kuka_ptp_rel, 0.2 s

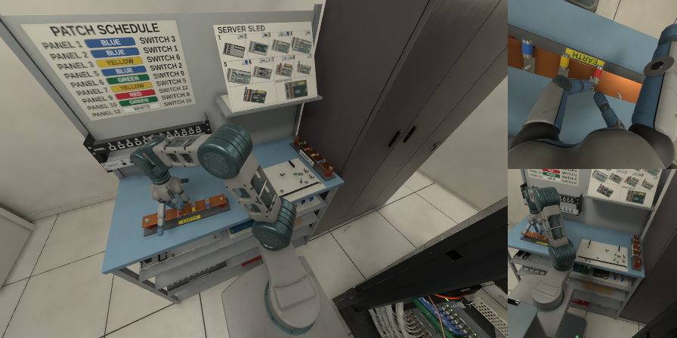R joints 4 -53 22 95 0 63 -16, 493 292 84, 0 0 -100, 43 90 0, 14, tips 0 -16 157, 124 0 138, 0 16 157, -124 0 139. Torso joints 550. Base. Camera 16 134 675, 67 -25 -70, -35 -94 0

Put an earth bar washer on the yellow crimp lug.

PTP_REL {A1 -0.17, A2 0.21, A3 -0.49, A4 -0.47, A5 -0.01, A6 0.95, A7 -0.03}
GRIP(14.6)
